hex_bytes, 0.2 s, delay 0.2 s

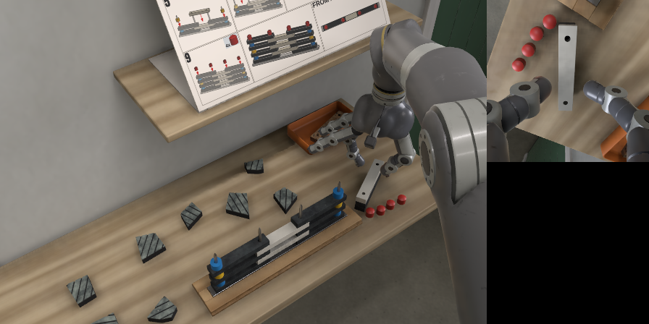R 228 753 715, -2 100 0, -87 -2 49, 34, tips 0 -30 176, 30 124 157, 0 27 178, -30 125 157. Base. Camera 847, -4 72 70, 100 6 0

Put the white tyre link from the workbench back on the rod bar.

7FC7F682E800800800C6C800800800800800800800800800800800800800800800
